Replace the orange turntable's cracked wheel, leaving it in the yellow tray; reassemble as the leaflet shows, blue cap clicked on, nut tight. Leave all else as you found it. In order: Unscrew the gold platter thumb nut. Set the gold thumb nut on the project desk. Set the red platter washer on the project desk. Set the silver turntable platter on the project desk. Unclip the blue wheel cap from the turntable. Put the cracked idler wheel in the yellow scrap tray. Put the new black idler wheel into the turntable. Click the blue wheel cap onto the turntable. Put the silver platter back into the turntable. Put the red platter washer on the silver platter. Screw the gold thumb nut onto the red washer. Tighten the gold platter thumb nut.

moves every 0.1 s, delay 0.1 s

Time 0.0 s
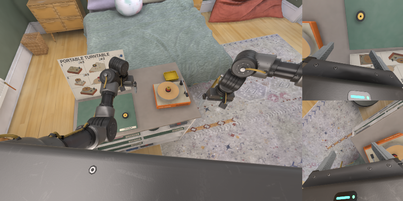C560 R580659332500600500400500509110e625566299 L459670363500600500400500509110e447629289

hold
L500499501
L499496504502502501500
L498491510505506502500
L497486517508511504500
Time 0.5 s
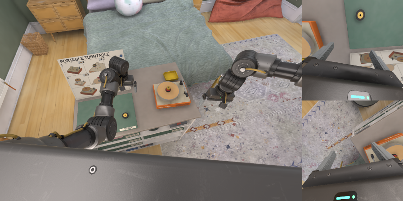C560 R580659332500600500400500509110e625566299 L458668364499600502401499511110e447629290

L497479523511515506500
L497473527514519507500
L499466531516524509500e481496510
L502462531518528512500e477495511
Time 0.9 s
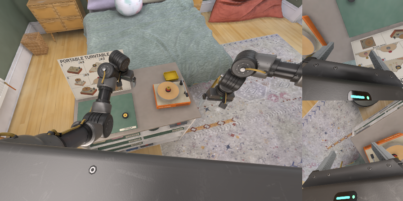C560 R580659332500600500400500509110e625566299 L457659375493598520407486533110e443627293

L506457531519532516500e475492513
L511454529519536519500e473490514
L515453525520540522500e469488515
L517456518519543526500e466486514
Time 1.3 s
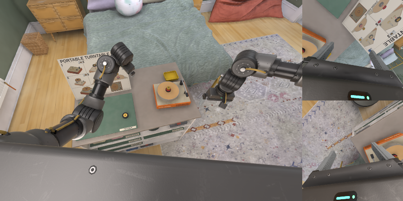C560 R580658332500600500400500509110e625566299 L461640388488585551440453564110e432624299

L516460511517544531500e461483514
L515468503516545536500e456480513
L516476496515549540500e453475513
L519487492512552544500e456471513
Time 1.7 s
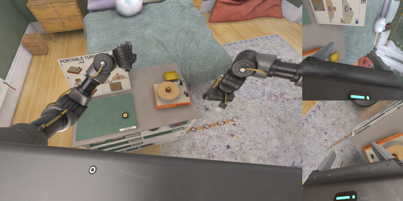C560 R580659332500600500400500509110e624565299 L468625391495564577517425564110e416617305

L522494491510555547500e461465515
L522503488509556549500e467462516
L516511483507555549500e471461515
L506520478505555550500e472459514
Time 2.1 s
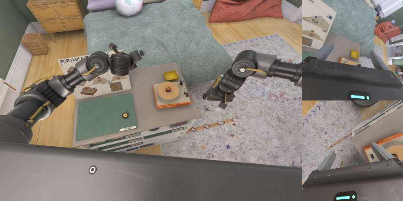C560 R580659332500600500400500509110e625566299 L477623386519556581592461506110e399602312

L492526474503553548500e473458510
L477531470500550545500e473458507
L464533467498547543500e473458504
L454532465495545539500e475461500
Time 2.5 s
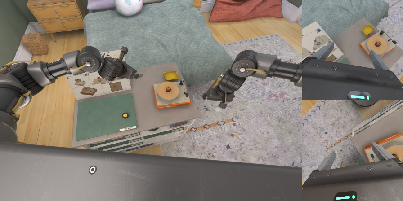C560 R580659332500600500400500509110e625566299 L471635375531571564574525437110e388585317

L447530463492542536500e476463498
L442526462490538531500e478466495
L440521461488535527500e479469493
L441515461487531523500e481472492
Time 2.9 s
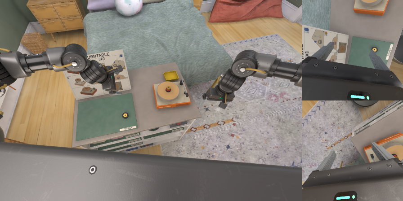C560 R580659332500600500400500509110e625566299 L448647359521590539508538408110e377570315

L444511462486527519500e484476492
L449507464486523515500e486478492
L456504467487520511500e489482492
L464502472488516508500e489486492
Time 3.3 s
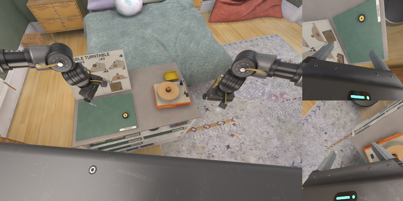C560 R580659332500600500400500509110e625566299 L426652343508599515464517408110e370560311

L470500476490512506500e493489494
L478499482492509505500
L486499488495506503500
L493500493497503502500
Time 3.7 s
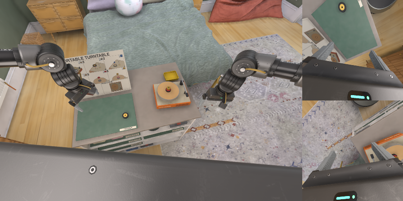C560 R580659332500600500400500509110e625566299 L414652334501600502448502415110e366555308

hold
hold
hold
hold
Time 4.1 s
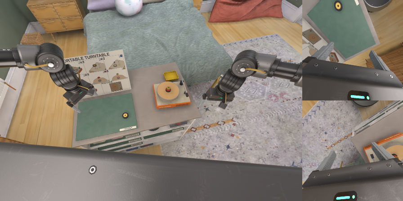C560 R580659332500600500400500509110e625566299 L413652333500600500446500416110e365555308

B500500499
B502500493
B504500482
B507500469
R502501500 B509500458
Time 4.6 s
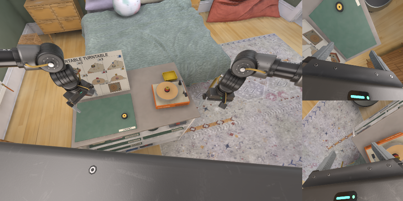C560 R580658332500600500400500509110e625566299 L413652333500600500446500416110e366555308

R503501500 B512499448
L502499501500501500500 B514499440
L502499501 B515499433
B516498428
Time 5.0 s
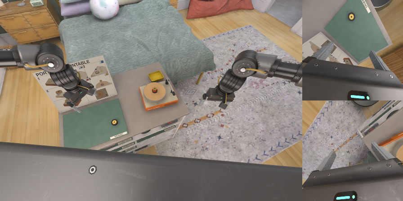C560 R581659332500600500400500509110e625566299 L413652333500600500446500416110e365555308

R501500499 L501500500 B517498425
B519497422
B519497423
B518497426
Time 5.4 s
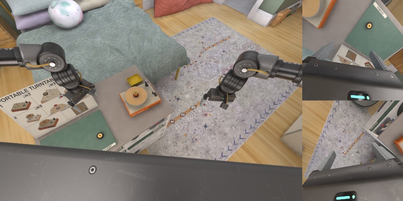C560 R585657332501600500400501508110e634567299 L417652334501600501446501416110e374555311

B517497430
B515497433
B513497440
B511498448
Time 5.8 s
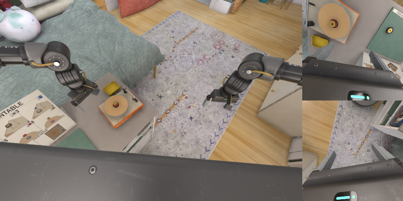C560 R588660330500600499400500509110e635566292 L420652332500600500446500416110e376555309

L494502497 B509498457
R495501504 B507498467
L501503503 B505498476
R503504503 B502498488
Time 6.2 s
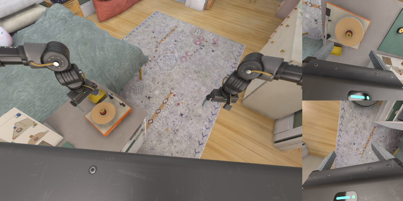C560 R588658331500600500400500509110e637567295 L421652333500600500446501416110e378555312

R503502499 L504498497500499500500
L502498495
R499500498
hold
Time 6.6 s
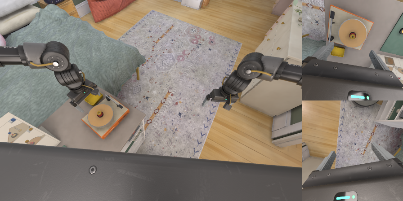C560 R588659331500600500400500509110e636567295 L420652332500600500446500416110e376555311

hold
hold
hold
hold
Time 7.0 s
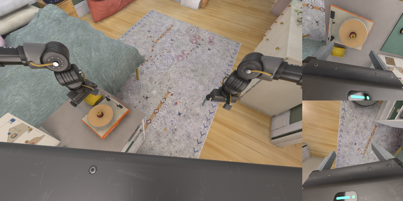C560 R588659331500600500400500509110e636567294 L420652332500600500446500416110e377555310

hold
hold
R502503501500500500500 L501502500 B500500500
R503508501e487503513 L502506500e484507485
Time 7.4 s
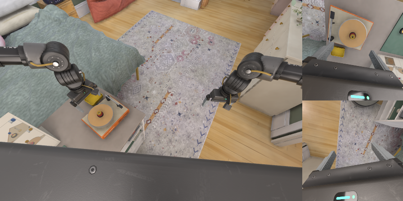C560 R588658331500600500400500509110e636567295 L420652332500600500446501416110e377555311

R502516501e487511513 L503513500e485515485
R501523500e486519514 L503521500e486522486
R501527500e485523514 L502526499e486526486
R501529501e486524513 L501528499e486527486
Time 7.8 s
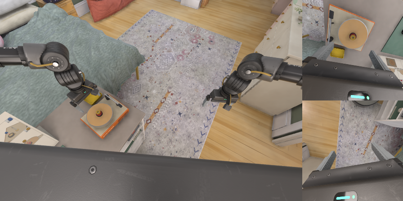C560 R588659331500600500400500509110e636567295 L420653332500600500446500416110e376555310

R501526502e486522513 L502525500e486526486
R501524501e486519513 L502522501e486524486
R501520500e487516513 L503518500e486520486
R501519500e487516513 L502518499e486519487
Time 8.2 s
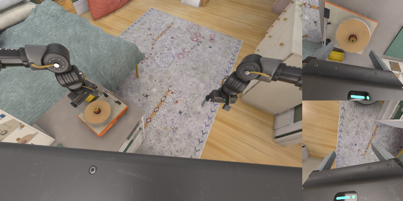C560 R588661331500600500400500509110e636568294 L420654332500600500446500416110e376556310

R501519500e488517513 L502518499e486520487
R501516501e488514513 L502514499e485518486
hold
hold
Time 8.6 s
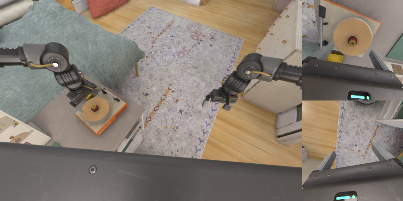C560 R588659331500600500400500509110e636567295 L420652332500600500446500416110e376555310

hold
L503502499
hold
L503501500500500500460
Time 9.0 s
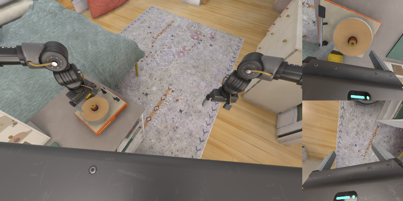C560 R588658331500600501400500509110e636567295 L420652332500600500446500416110e376555310

L504501500500500500460
L505503499500500501460
L504510499500500501460
L503517499500500500460
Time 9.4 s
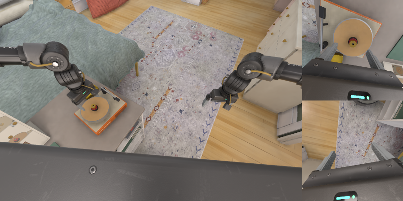C560 R588658331501600500400500509110e636567295 L420652332500600501446500416082e377555311

L502519499
L501518500
L502516500
L502513499
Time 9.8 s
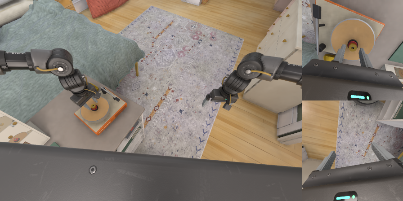C560 R588658331500600500400500509110e636567295 L420659332500600501446500416042e377559311

L503508499
L502504500
hold
hold
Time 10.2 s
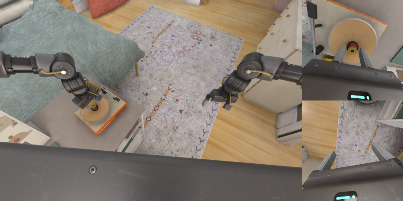C560 R588658331500600500400500509110e636567295 L420663332500600501446501416042e378562311

L502501499500500500460
L503501499500500500460
L503501500499500500460
L503500500499500500468
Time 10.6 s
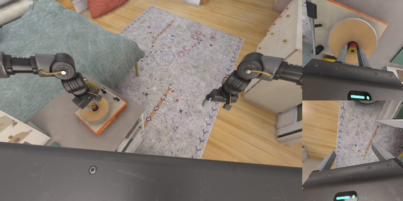C560 R588658331500600500400500509110e636567295 L420663332500600501446501416027e378562311

hold
L502500500
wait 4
L502500500500478500500
L502500500500456500500
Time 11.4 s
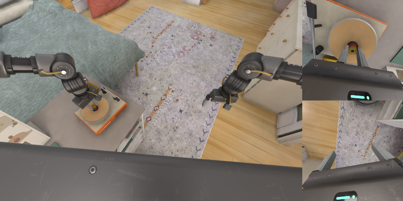C560 R588658331500600500400500509110e636567295 L420663332500600500446500416026e378562311

L502500500500447500500
L503500500500446500500e487504487
L503500500500446500500
L503500500500446500500
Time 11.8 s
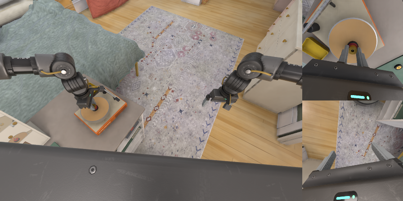C560 R588658331501600500400500509110e636567295 L420663332500600500513500401024e378564310

L503500500500446500500
L503500500500446500500
L503500500500446500500e487502487
L503500500500446500500
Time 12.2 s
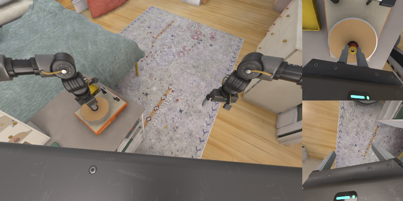C560 R588658331501600500400500509110e636567295 L420663332500600500580500439024e377566309

L503500500500446500500
L503500500500446500500
L503500500501446500500
L503500500501446500500e487501487
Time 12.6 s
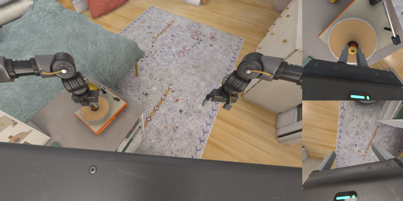C560 R588658331501600500400500509110e636567295 L420663332500600500599500514024e377568309

L503500500500447500500
L503500500500447500500
L503500500500446500500
L503500500500446500500
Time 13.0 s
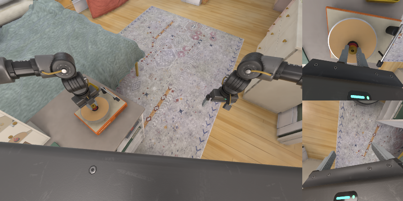C560 R588658331501600500400500509110e636567295 L420663332500600500560500580024e377569308

L503500500501446500500
L503500500501446500500
L503500500500446500500e487500487
L503500500500446500500e488494490
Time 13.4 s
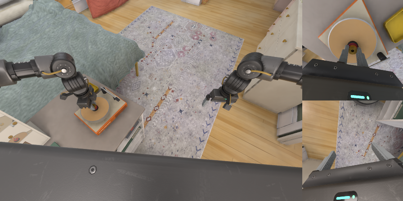C560 R588658331501600500400500509110e636567295 L420663332499600500485500599024e376571307

L503500500501446500500
L503500500501446500500e487500487
L503500500501447500500
L503500500501447500500
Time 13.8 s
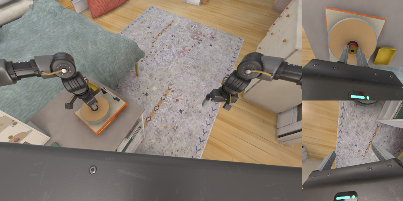C560 R588658331501600500400500509110e636567295 L420663332499600500419500559024e376571307

L503500500501446500500
L503500500501449500510e486500486
L503500500500468500500
L503500499500488500500
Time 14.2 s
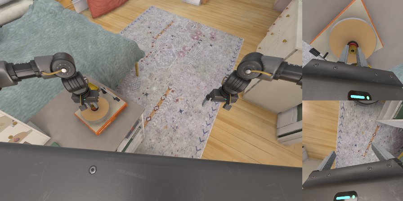C560 R588658331501600500400500509110e636567295 L420663332500600500401500486026e376572307

hold
L501501499500504500500
L501501500500523500500
L502501499500544500500
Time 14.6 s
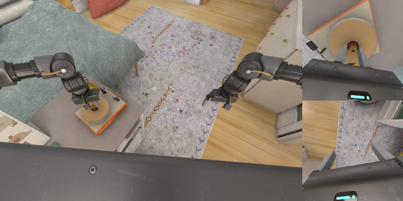C560 R588658331500600500400500509110e636567295 L420663332500600500403500478034e376572307

L503501499500554500500
L503500499500556501500
L502500500500556501500e490493492
L502500500499556500500
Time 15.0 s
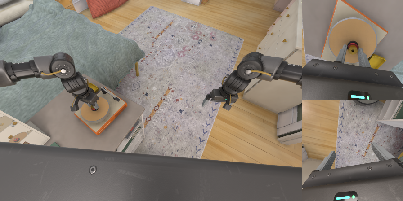C560 R588658331500600500400500509110e636567295 L420663332500600501412499547034e376571307

L502500500499556500500
L502501499500556500500
L503501499500556500500
L502500499500556501500e491494492
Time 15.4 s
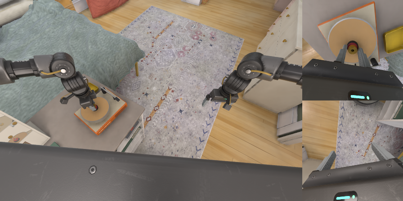C560 R588658331500600500400500509110e636567295 L420663332500600501475499597034e376569308

L502500500500556501500
L503500500499556500500
L503501499499556500500
L502501499500556500500e489493491
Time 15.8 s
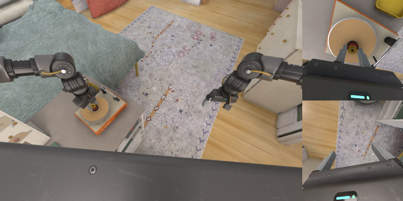C560 R588659331500600500400500509110e636567295 L420663332500600500554500584034e377567309

L502501499500556500500
L502500500500556500500
L502500499500555501500
L502500500500555500500
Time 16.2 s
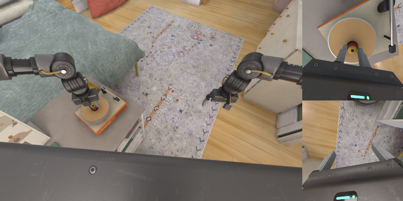C560 R588658331500600500400500509110e636567295 L420663332500600500598500517034e377565310

L503500500499556500500
L502501499499556500500e490496491
L502501499500556500500
L502500500500556500500
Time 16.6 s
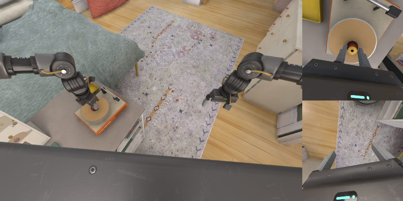C560 R588658331501600500400500509110e636567295 L420663332500600500580500440034e378563311

L502500500500556500500e491495492
L502501500500555501500
L502500500500555500500
L502500499499556500500
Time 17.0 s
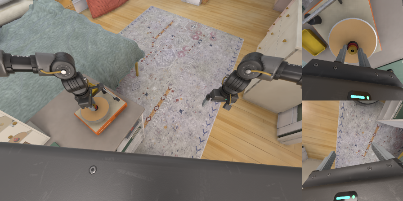C560 R588658331501600500400500509110e636567295 L420663332500600501511501401034e378560312

L502501499499556501500
L502501500500553500500e491495492
L502500500500533500500
L502500500500512500500
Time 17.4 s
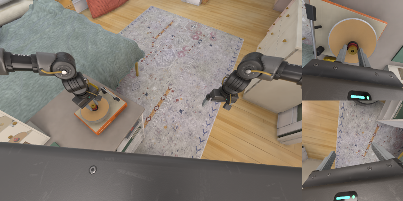C560 R588658331501600500400500509110e636567295 L420663332500600500436500423034e379559313

hold
L502501500500500500466
hold
hold
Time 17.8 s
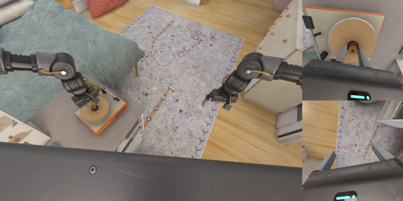C560 R588659331500600500400500509110e636567295 L420663332500600501428501431034e379558313

L503500499
hold
L503500500499500500500
hold
